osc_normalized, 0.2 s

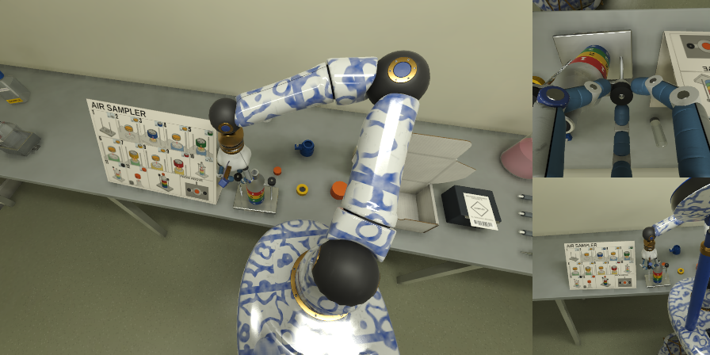R 381 191 152, 0 0 -100, 74 67 0, 27, tips 0 -21 146, 19 10 146, -18 11 146. Base. Head -6 60. Camera 6 144 781, 50 -5 -87, -10 -99 0

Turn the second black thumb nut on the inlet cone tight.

[0.000, 0.000, 0.000, 0.002, -0.012, 0.046, 0.60, 0.000, 0.000, 0.000, 0.000, 0.000, 0.000, 0.000, 0.000, 0.000, 0.000, 0.000, 0.000, 0.000, 0.000]
